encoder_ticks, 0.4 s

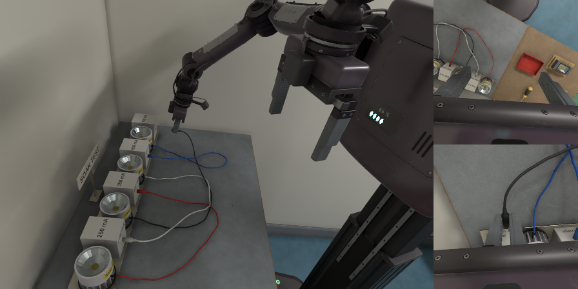R joints 35 84 -82 67 -35 11 100, 325 -658 73, 15 -6 -99, 35 94 0, 10. L joints 154 8 -107 116 -49 53 -152, 304 -48 503, 0 0 -100, 0 100 0, 110. Torso joints 887. Base. Camera 564 217 719, -35 -71 -61, -93 35 13
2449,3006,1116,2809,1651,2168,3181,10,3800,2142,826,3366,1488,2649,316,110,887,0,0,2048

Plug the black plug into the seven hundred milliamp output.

2551,2842,1029,2516,1615,2269,3103,0,3800,2145,827,3370,1488,2647,318,110,888,0,0,2048
